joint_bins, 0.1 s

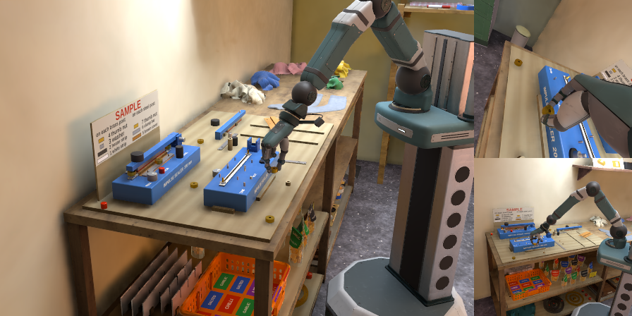R joints -14 35 106 2 0, 630 160 96, 0 0 -100, 97 24 0, 9, tips 16 30 124, 16 63 126, 7 44 64. Torso joints 642. Base. Camera 1187 1494 701, -29 -88 -37, -95 31 1

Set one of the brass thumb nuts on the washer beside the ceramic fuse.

134 124 129 131 129 0 128 128 128 128 128 128 128 128 128 128 128 128 128
